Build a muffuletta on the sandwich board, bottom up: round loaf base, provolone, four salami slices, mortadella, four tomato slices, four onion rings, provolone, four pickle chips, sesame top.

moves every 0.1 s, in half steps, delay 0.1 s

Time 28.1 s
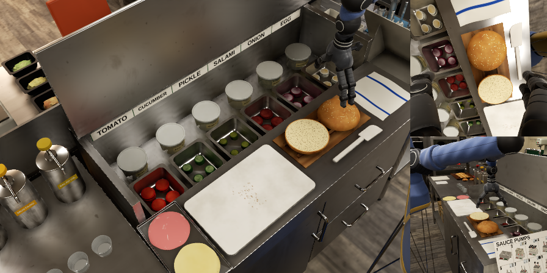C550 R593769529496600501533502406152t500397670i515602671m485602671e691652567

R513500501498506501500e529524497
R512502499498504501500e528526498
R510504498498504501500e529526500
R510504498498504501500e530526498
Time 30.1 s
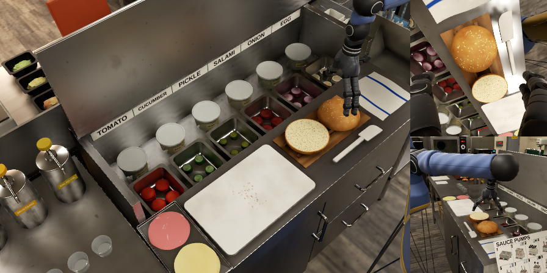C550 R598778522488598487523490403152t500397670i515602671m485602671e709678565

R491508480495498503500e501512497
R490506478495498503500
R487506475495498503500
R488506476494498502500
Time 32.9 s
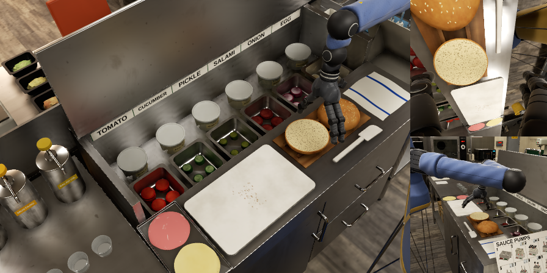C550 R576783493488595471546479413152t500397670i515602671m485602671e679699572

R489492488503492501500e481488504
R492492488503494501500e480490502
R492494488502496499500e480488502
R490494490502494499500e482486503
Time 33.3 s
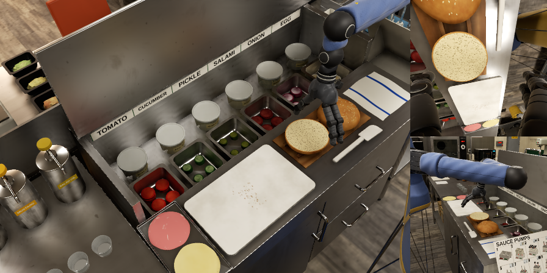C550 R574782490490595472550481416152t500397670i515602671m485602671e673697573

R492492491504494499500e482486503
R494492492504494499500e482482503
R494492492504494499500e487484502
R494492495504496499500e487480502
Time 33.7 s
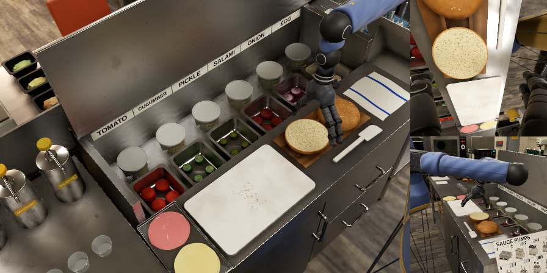C550 R572781489492596474554482417152t500397670i515602671m485602671e667693574

R494492495504496499500e484482501
R494492495504494499500e484482501
R495492496503494498500
R497492499503496498500e491480501
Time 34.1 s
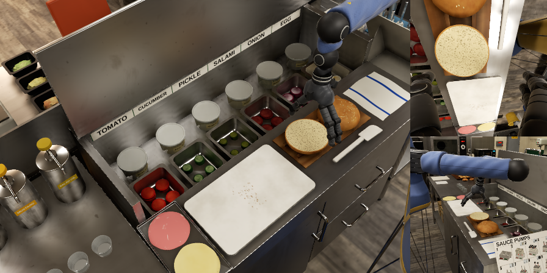C550 R571780489493597477557485419152t500397670i515602671m485602671e661689574

R497490499504496499500e493474500
R497490499507496500500e490476502
R497492499506496498500e484480499
R497490499504496499500e491480497
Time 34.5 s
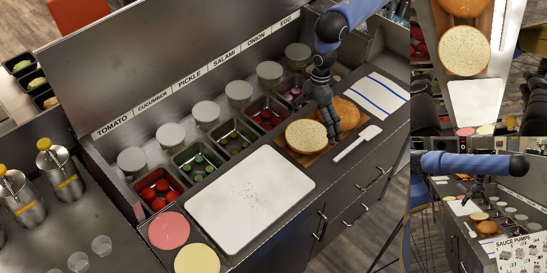C550 R570779489494598480559487420152t500397670i515602671m485602671e657684574

R498490501504498499500e497478499
R499492503506498498500e492480498
R499490503506496498500e493480500
R498490504e495480496
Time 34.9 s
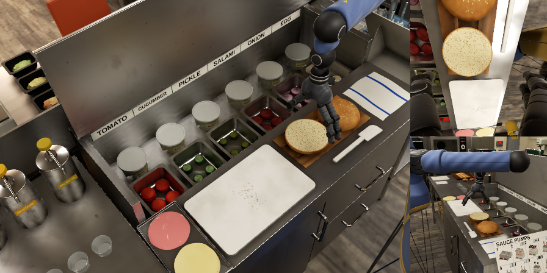C550 R569778490496599483561489421152t500397670i515602671m485602671e654679574

R499490503504498499500e499480498
R501490504506498498500e493482497
R501492504506498498500e493484497
R499490506506498498500e497476499
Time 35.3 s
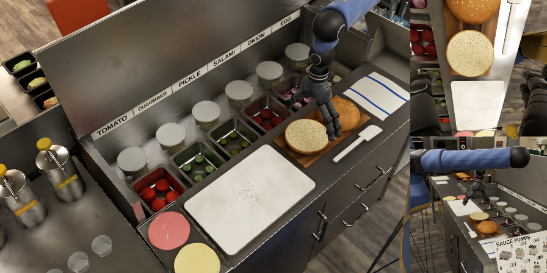C550 R569776492497599487562491422152t500397670i515602671m485602671e651674573

R499490506504498499500e501478497
R501490504504498499500e501484497
R502492503504498499500e501484497
R501492504504498499500e501482497
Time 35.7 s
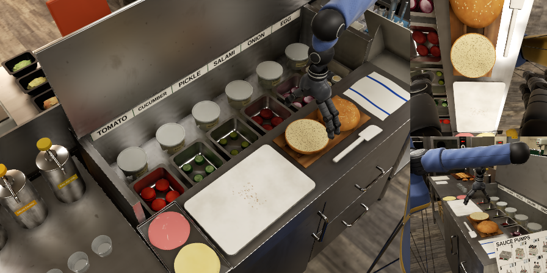C550 R569775494498599490563494423152t500397670i515602671m485602671e649669573

R502492506506498498500e500486500
R502490506e501488497
R501492504503500498500e502486499
R501490504504500499500e504486499
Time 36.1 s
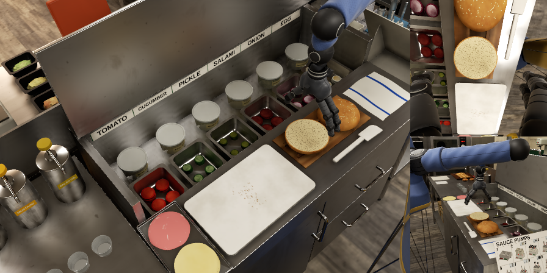C550 R569773496499600493564495423152t500397670i515602671m485602671e648665572

R502492503504498499500e504488499
R502492503504498499500e504490499
R502492503e502490496
R502492503503500498500e502492499
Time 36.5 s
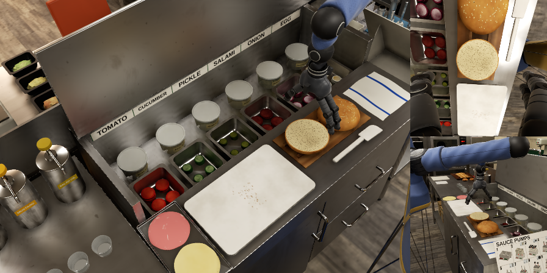C550 R569772497499600496565497424152t500397670i515602671m485602671e647661571

R501492504504500499500e504492499
R501494504e506492498
R502494503
R501492502502500499500
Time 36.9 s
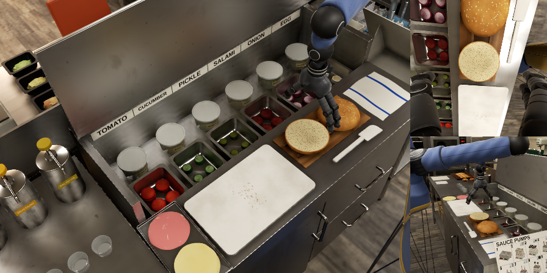C550 R569771499499600498565498424152t500397670i515602671m485602671e646658570

R503494501
R501494502503500501500e506494498
R501494502503500501500
hold
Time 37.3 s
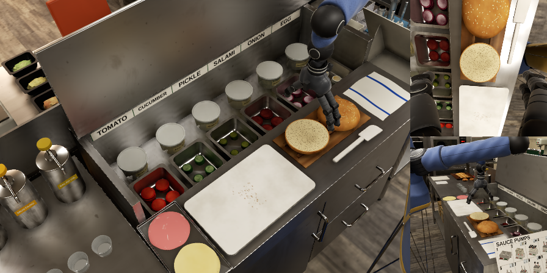C550 R570771500500600499565499424152t500397670i515602671m485602671e646657570

R502496499502500499500
hold
hold
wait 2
R502516496
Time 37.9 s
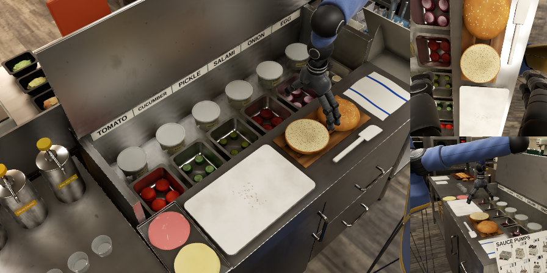C550 R570770500500600500565500424152t500397670i515602671m485602671e646656570

R503538493t500499499i500502499m500502499e495518503
R504556492e487524502
R504566492t500498498i500502498m500502498
R504570492
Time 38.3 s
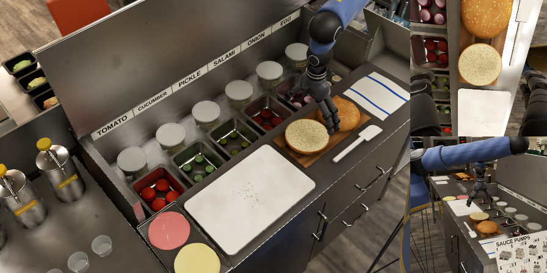C550 R570778500501600500565499424152t500396669i515603671m485603671e643658570

R504568492i500501499m500501499
R504558492501498502500
R504546495e494524502
R501536497
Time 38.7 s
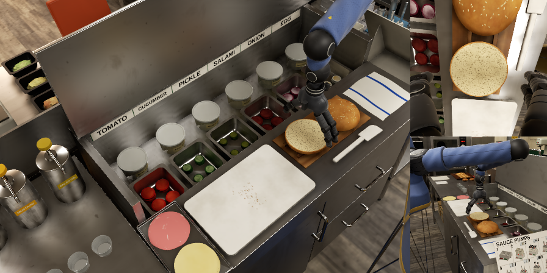C550 R571793499501600500565500424152t500395668i515604670m485604670e638667571

R501530497
R502528496
R501524497
R501514497
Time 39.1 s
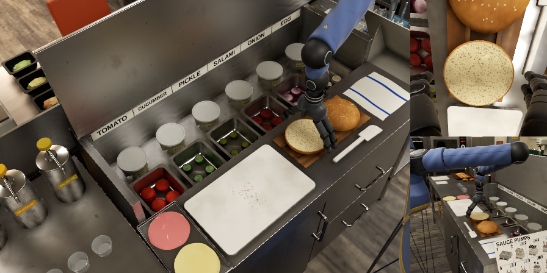C550 R571801499500600500565500424152t500395668i515604669m485604669e636670571

hold
hold
Rt500502502i500496503m500496503
Rt500510507i500488508m500488508
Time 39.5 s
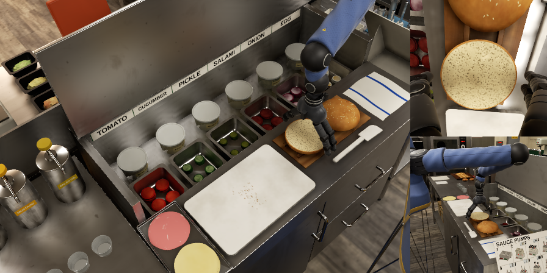C550 R571803499500600500565500424152t500395668i515604670m485604670e635671571

Rt500511507i500488508m500488508
Rt500512506i500487505m500487505
Rt500510503i500486502m500486502
Ri500489501m500489501
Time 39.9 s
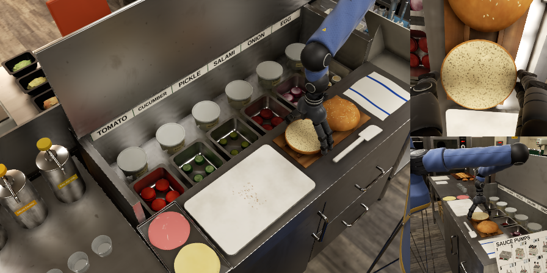C550 R571803499500600500565500424152t500407676i515589678m485589678e635671571

Rt500497499i500495501m500499501
Rt500497499i500500501m500499501
Rt500501501i500499502m500497502
Rt500504502i500495502m500494502
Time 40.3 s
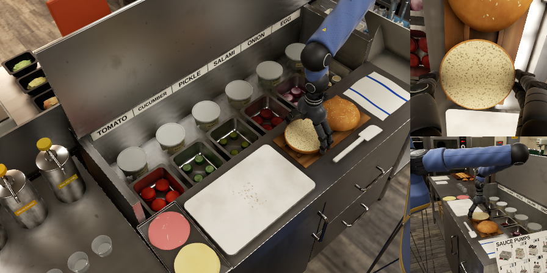C550 R571803499500600500565500424152t500406675i515584679m485585678e635672571

Rt500509504i500490501m500489501
Rt500509504m500490501
Rm500492501
Ri500495501m500494501
hold
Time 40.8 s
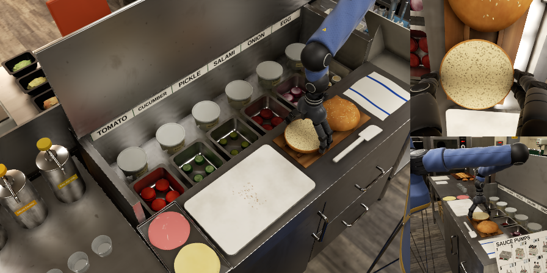C550 R571803499500600500565500424149t500408676i515580678m485580678e636671571

Ri500495501
Rt500509503i500493501m500493501
R501496497
hold
R501496497
R501494497
R501492497t500507502i500493501m500492501
R501492497
